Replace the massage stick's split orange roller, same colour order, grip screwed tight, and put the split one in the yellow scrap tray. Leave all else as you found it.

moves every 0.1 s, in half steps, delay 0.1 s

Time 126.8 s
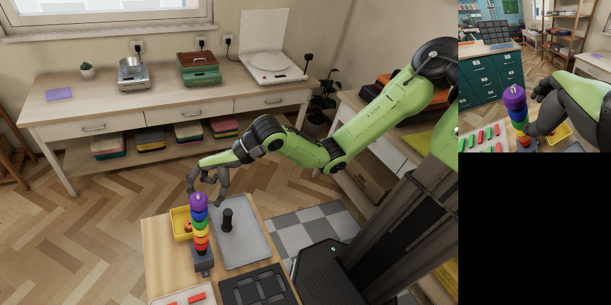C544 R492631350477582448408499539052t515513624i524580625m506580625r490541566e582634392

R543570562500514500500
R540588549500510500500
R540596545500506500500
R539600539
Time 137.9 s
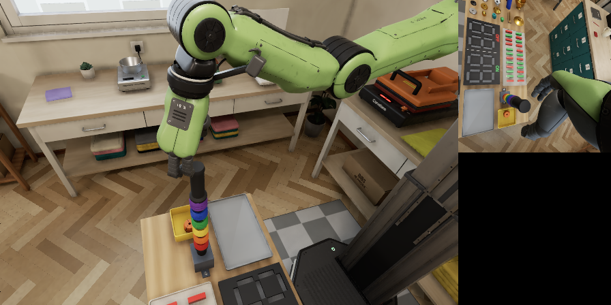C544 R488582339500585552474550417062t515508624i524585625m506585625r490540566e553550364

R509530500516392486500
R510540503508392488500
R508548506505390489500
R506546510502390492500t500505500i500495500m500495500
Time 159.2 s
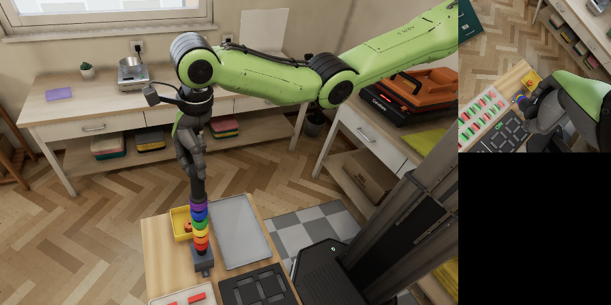C544 R488598341522581446469558575035t516518625i524568625m506569624r490543555e553564373

R502500492502538492500t501502500i500499500m500499500
R500498491t501499500i500502500m500501500
Rt502498500i500503500m500503500
Ri500502500
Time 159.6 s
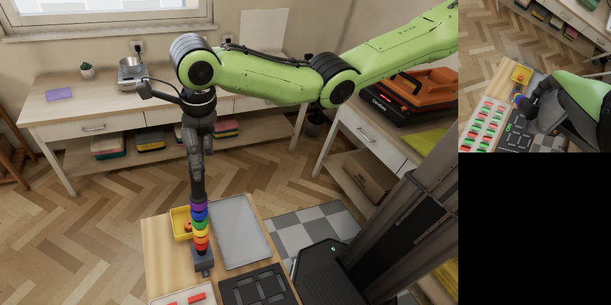C544 R488598341512581443490558581038t515517625i524569625m506570625r490543555e553563372

hold
R500504496499482502500t500497499i500506500m500506500r500499502
R496504494496438507500t499498500i500508501m500508501r500498506
R492504494495402511500i499508501r500498508
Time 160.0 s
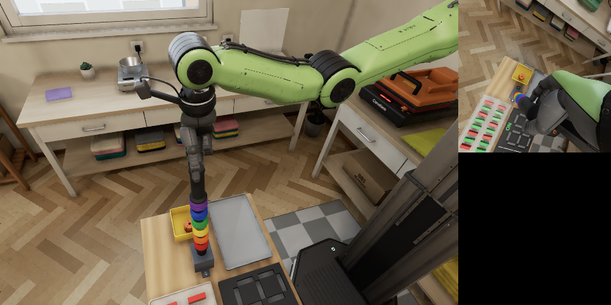C544 R488598340517581444481558579046t517514624i524575625m506575625r490542557e553562372

R492504494497388510500t499501500i500503500m500502500r500498506
R493502492501386507500t499501500r500499504
R494500490501384507500i500499500m500499500r500500503
R497500487503384508500
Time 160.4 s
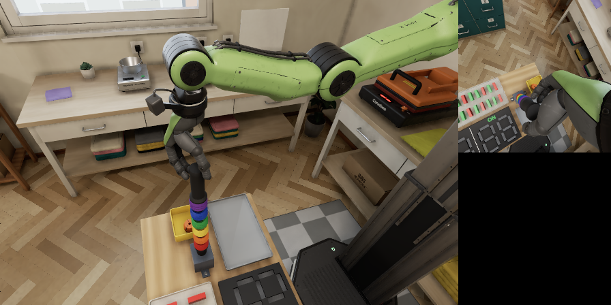C544 R488599340546582466431557545050t516514625i524579625m506579625r490540564e551557372

R502500487504384511500
R504500488505384513500
R503502490507384512500
R506502492509386509500
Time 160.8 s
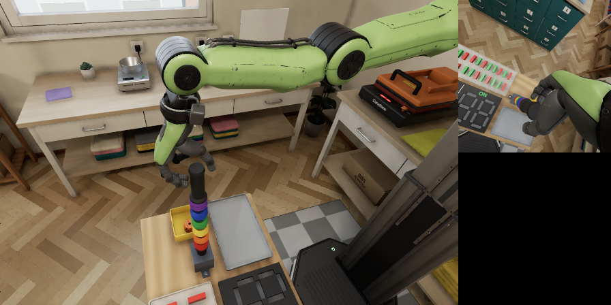C544 R488598339549586513417551476049t515514625i524579625m506579625r490540566e551549369

R509502491511386505500
R511504492513384502500
R510502494513384500500
R511502496513386497500
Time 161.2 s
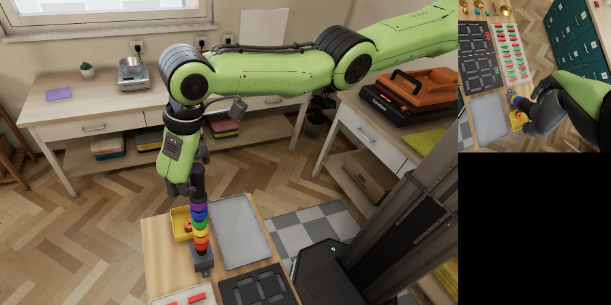C544 R488598339516585550460552424049t515514625i524579625m506579625r490540566e552548365

R512504499512386493500
R509504504512384490500
R508502506508384488500
R508502506505384489500t500505500i500495500m500495500
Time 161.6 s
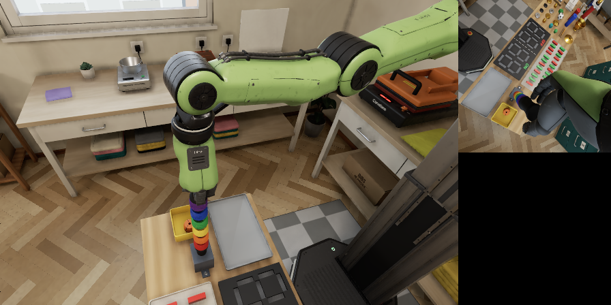C544 R488598339473581552531559425049t515514625i524579625m506579625r490540566e554550362

R505502507502386492500
R504502511500388491500t500505500i500495500m500495500
R501502512500394487500t500505500i500495500m500495500
R498500508501414485500t499500500i500495500m500495500
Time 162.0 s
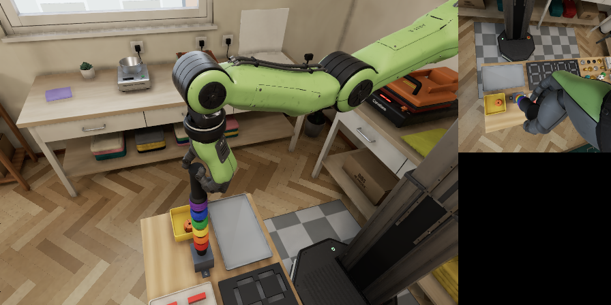C544 R489598339447583518580556477040t516519625i524574625m506574625r490540566e556559363

R498502504500454491500i500495500m500498500
Rt500504499i500499499
R497502501500498500500t500510498i499497499m500497499r500500498
Ri499497499m500497499r500500497
